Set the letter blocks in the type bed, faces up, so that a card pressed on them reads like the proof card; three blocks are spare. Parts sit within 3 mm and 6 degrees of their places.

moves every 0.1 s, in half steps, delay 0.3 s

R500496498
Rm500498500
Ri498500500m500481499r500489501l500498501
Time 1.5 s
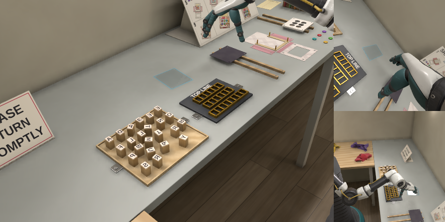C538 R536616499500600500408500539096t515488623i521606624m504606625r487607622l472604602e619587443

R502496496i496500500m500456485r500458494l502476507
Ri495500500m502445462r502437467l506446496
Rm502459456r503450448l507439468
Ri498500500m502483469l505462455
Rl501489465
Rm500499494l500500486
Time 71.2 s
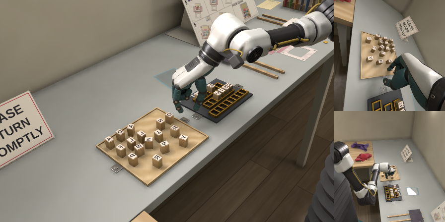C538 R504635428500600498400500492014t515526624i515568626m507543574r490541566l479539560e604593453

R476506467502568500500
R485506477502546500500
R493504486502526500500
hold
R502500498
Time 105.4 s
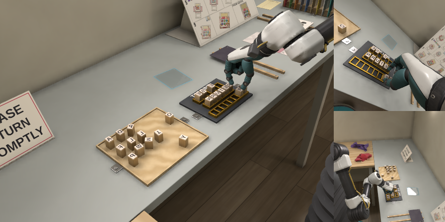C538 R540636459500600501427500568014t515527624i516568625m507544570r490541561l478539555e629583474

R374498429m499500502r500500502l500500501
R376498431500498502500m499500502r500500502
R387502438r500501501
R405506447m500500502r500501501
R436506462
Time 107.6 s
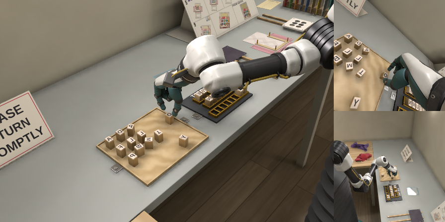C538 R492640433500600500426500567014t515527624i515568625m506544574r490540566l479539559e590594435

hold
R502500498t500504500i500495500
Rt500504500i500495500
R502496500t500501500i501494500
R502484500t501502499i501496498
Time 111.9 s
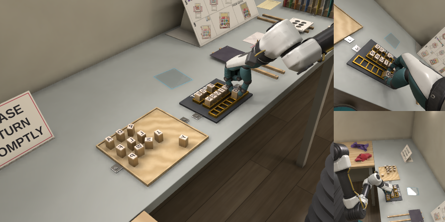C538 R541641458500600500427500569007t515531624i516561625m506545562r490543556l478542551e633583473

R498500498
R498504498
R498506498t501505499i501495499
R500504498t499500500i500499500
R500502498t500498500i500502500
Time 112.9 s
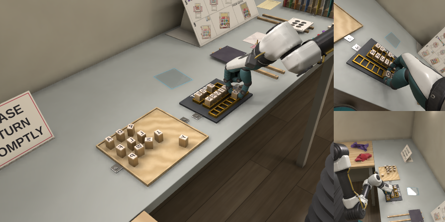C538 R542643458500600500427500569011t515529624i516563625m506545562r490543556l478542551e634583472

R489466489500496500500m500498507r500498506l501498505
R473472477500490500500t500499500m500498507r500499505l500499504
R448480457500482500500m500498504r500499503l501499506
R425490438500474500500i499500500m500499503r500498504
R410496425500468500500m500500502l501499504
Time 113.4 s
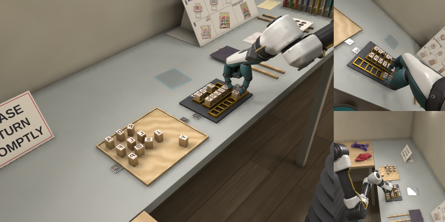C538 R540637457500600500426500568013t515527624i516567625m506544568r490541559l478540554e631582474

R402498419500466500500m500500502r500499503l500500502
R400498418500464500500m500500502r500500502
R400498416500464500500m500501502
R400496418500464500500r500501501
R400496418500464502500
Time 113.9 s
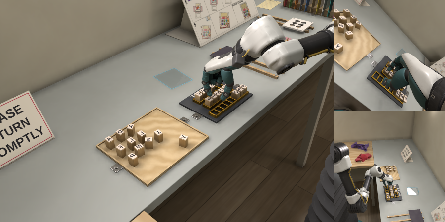C538 R521636442500600500412500548013t515527624i515567625m506542572r490539565l479539559e616593455

R400496418500464502500m500501501
R402498419500464502500
R408500423500466502500
R418504429500470502500
R437506446500478500500
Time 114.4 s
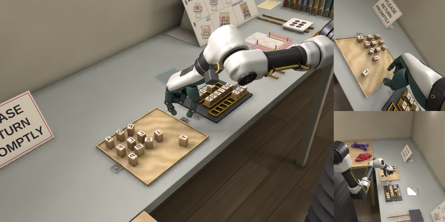C538 R496636422500600500402500519014t515527624i515567625m507543574r490540566l478539559e595595436

R462506468500486500500
R485504485
R498502496498498502500
hold
hold
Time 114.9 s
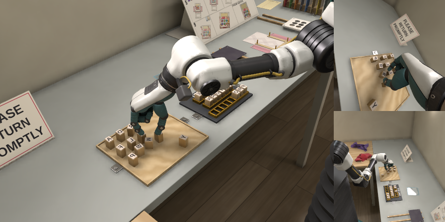C538 R479637408501600501400501499014t515527624i515567625m507544574r490540566l478539559e581591426

hold
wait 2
R504496500
hold
R504496500
hold
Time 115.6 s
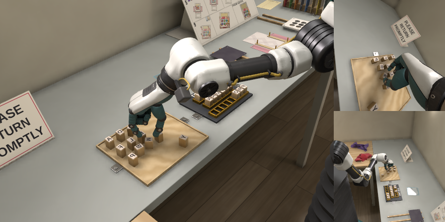C538 R479638408500600500400500498014t515527624i515567625m507544574r490540566l478539559e582591427

hold
R504506500
R504516500
R504522500
R502518498
R502512498
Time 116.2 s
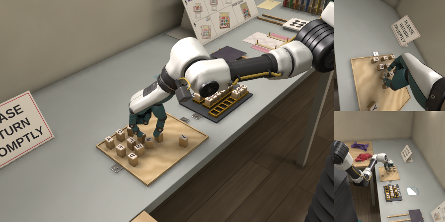C538 R479639408500600500400500498014t515527624i515567625m507544574r490540566l478539559e582591427

R502506498t500504500i500495500
R502502500t500509500
R502500500i501495500
Rt500500501
R502496498t500500499i501494498
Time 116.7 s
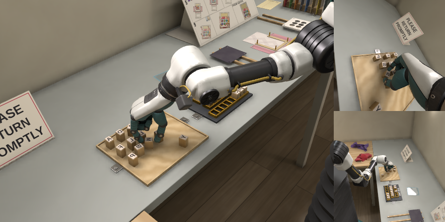C538 R480643408500600500400500498011t515529624i515565625m507544574r490540566l478539559e582591427

R502484498t501505498i501490497m500500497r500500498l500500498
R502470498t501510496i501489496r500500497l501500497
R502452500502498500500t501511497i501491498m500500497r500500497
R504446506502494500500t501511497m500500497r500500497l501501497
R509454523500480500500m500500497r500500497
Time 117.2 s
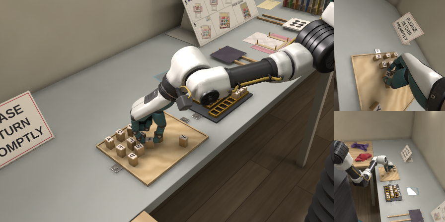C538 R480642408500600499400500498007t515530624i516561625m507544573r490540565l478539558e582591427

R518472541500464500500i502490497m500500497r500500497l500500498
R527488564500444500500m500500497r500500497l500500498
R534494578500428500500
R541496584498418500500m500500497r500501497l500501498
R546494581498416500500
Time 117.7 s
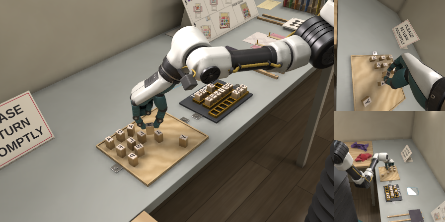C538 R482633414500600500402500482007t515531624i516562625m507544568r490540560l479540554e583591440

R552494577498414500500m500500497l500501498
R556496571500414500500m500501498r499501499
R563496564500416498500
R569496558498416498500
R577496552498416498500t502510497r500502499
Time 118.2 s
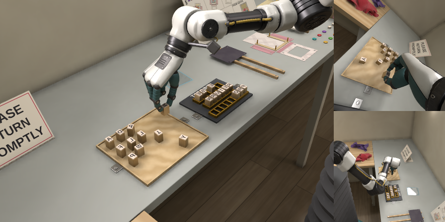C538 R492633434499600500436500423007t515531624i516562625m507544564r490541557l478541551e584577473

R583496549498416500500
R590498541500416498500
R596498535500416498500
R603498528500416498500
R603496526500418498500
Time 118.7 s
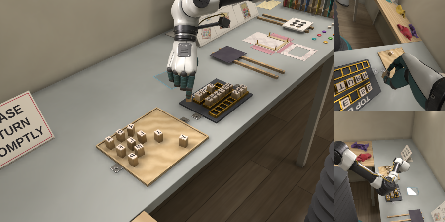C538 R510632447499600500502500400007t516531624i516562625m507545563r490543556l478541551e583565487

R593498519500428498500
R575502514500442498500
R550510509500462498500
R526518503500482498500
R508520500502494498500
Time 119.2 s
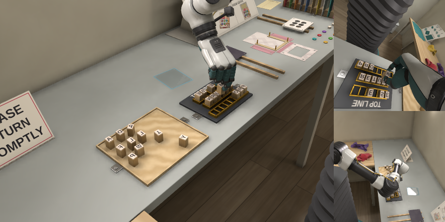C538 R533632453499600500564500423007t516531624i516562625m507545563r490543556l478541551e588560493

R502518498
hold
hold
hold
hold
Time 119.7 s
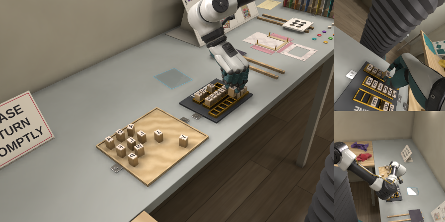C538 R538637455500600500573500432007t516531624i516562625m507545563r490543556l478541551e590565490

hold
R498498498
hold
R498498498
hold
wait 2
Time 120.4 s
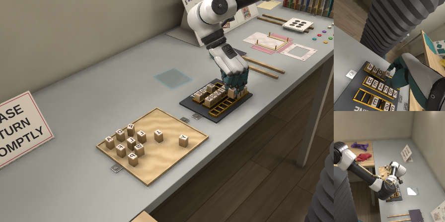C538 R538637455500600500573500432007t516531624i516562625m507545563r490543556l478541551e590565490

R500502496
R500508496
R500512496
R502512498
R502512498
R500510498
R500506498
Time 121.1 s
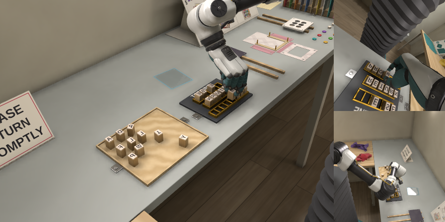C538 R538639454500600500573500432007t516531624i516562625m507545563r490543556l478541551e590568488

hold
hold
hold
R500502498
R500506498t501507498i501492498
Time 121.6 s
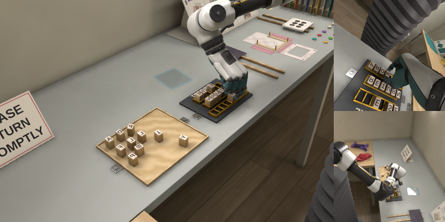C538 R538642454500600500573500432007t516532624i516562625m507545563r490543556l478541551e590569486

Rt500502499i500497499
R500502498t500499500i500501500
Rt500497500i500503500
Ri500504500
R500490498i500502500
R500480498t500498500
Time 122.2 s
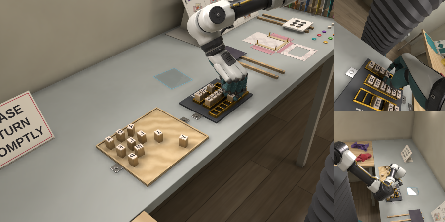C538 R538643454500600500573500432009t516530624i516563626m507545563r490543556l478541551e590570485

R500470498500502500500t500499500i500501500m500499502r500499501l500499501
R498464496498504500500i500502500m500499505r500498504l500499503
R490468491500516500500t499499501i499502500m500500506
R477476485500532500500m499500506r500499506l501499506
R461486474500556500500m499499505
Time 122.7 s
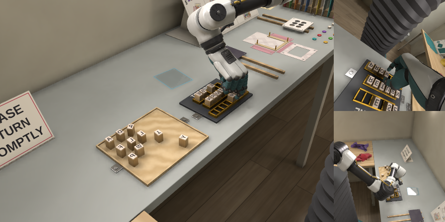C538 R538639454500600500572500431013t516528624i516566625m507544564r490542556l478541551e590566489

R448492465500574500500m500499504r500500502l500500503
R442496461500586500500m500500502r500500502l500500502
R438498461500590502500m500500502r500500502
R438498459500590502500
R438498459500590502500m500500501r500500502l501500501
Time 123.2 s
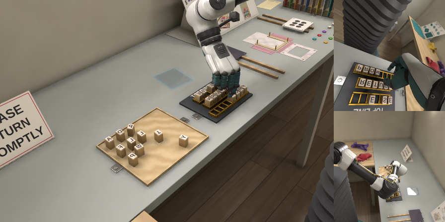C538 R529635449500600500539500408014t515527625i515568626m506543573r490541563l478540558e589562492

R438498459498590502500
R438498457500590502500r500499501
R438498457500590502500
R436496456500590502500
R438496457500590502500
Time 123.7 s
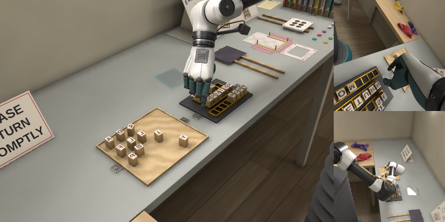C538 R514635440501600500464500407014t515527625i515568626m506543574r490541566l479539560e593569488

R438498457502590502500
R438498459502590502500
R436498458502592500500
R436498456502592500500
R438498457504592500500
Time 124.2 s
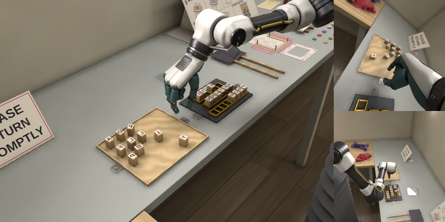C538 R499635430500600499410500457014t515527625i515568626m506543574r490540566l479539560e596588462

R438498457504590500500
R440498457504590500500
R444502461502582500500
R454504465502572500500
R469504476502548500500
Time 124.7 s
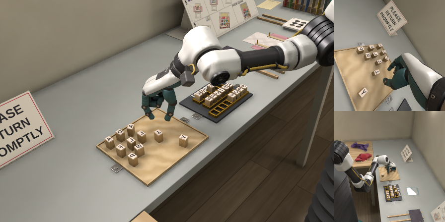C538 R483636420500600499405501532014t515527625i515568626m506543574r490540566l479539560e583591428

R485502487502526500500
R496500496502510502500
R502498498502504502500
hold
hold
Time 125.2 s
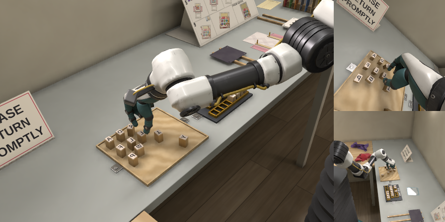C538 R474637414500600499428501570014t515527625i515568626m506543574r490540566l479539560e571584415

hold
hold
hold
R504496500
hold
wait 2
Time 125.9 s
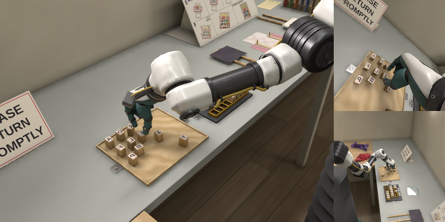C538 R474637414500600500429500570014t515527625i515568626m506543574r490540566l479539560e571584415

R502506498
R502516498
R502522498
R502518500
R502512500
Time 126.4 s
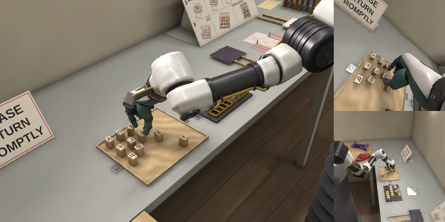C538 R474639414500600500429500570014t515527625i515568626m506543574r490540566l479539560e571584415

R504506500t500506500i500494500
R502502498
Rt500506500i500494500
R502498498t500501500i500498500
R504496500t500505498i501494498
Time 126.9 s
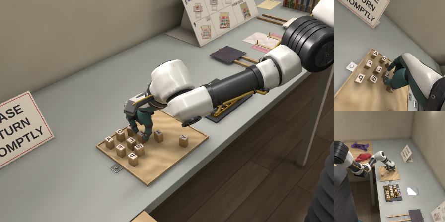C538 R474643414500600500429500570008t515531625i515564626m506543574r490540566l479539560e571583415

R504484500t501509497i502490497m500500497r500500497l500500498
R504468500t501512496i502488496
R504452500m500500497r500500497l501500497
R508446504t501512497m500500497r500500497
R521454521m500500497r500500497l501500498
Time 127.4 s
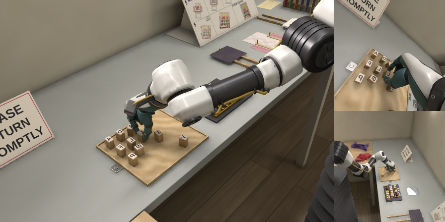C538 R474641414499600500429500570006t515532624i516562625m506543572r490540564l479539558e571584415

R540470540m500500497r500500497l500500498
R563488566
R578494580m500500497r500501497l500500498
R585498591500498498500
R587496591m500500497r500501498l500501498
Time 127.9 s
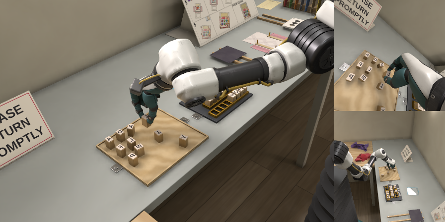C538 R481632421499600500429499570006t515532624i516562625m507543568r490540560l479540555e578589422

R587496591
R587498591m500501498r499501498l500501498
R587498591500498500500
R587498591
R587496591m500501499r500502499l500501499
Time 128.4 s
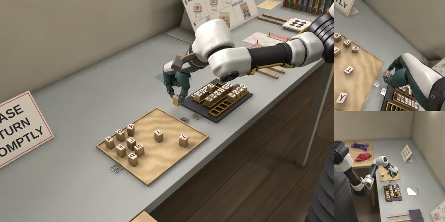C538 R502632444500600500428500569006t515532624i515562625m507544564r490541557l479541552e598593449

R585496587
R574498574
R559502559
R536510536
R517518515
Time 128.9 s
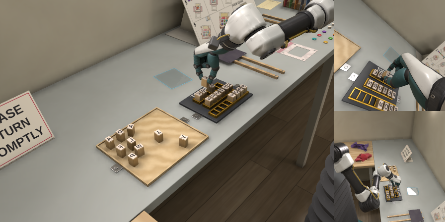C538 R523632466499600500427500569007t515532624i515562625m507545563r490543555l478542551e614576485

R504520502
R500516498
R498508498500498500500
hold
hold
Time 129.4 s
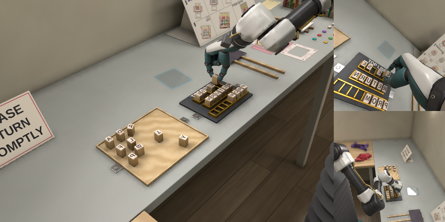C538 R528636471500600500427500569007t515532624i515562625m507545563r490543555l478542551e617570491

hold
R500498496
hold
R500502496
R498508496
R498510496
